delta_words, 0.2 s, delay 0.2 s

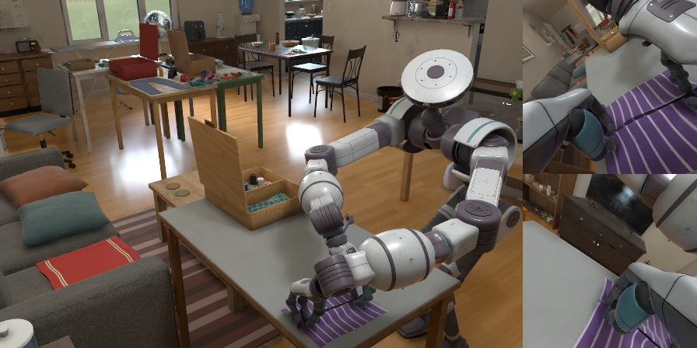R 262 897 1137, 0 100 -1, 59 -1 -81, 7, tips 22 48 150, 30 74 153, 6 77 153. L 106 896 1037, -1 100 0, 58 0 -81, 10, tips 22 -46 151, 30 -73 153, 6 -79 154. Base. Camera 915, -1 40 92, 100 3 0

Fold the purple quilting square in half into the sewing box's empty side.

R down 2 tipaway 0 open 6t499497502i500502502m500500501 L down 2 tipaway 0 open 4t500502501i500499501m500500500 B500500500
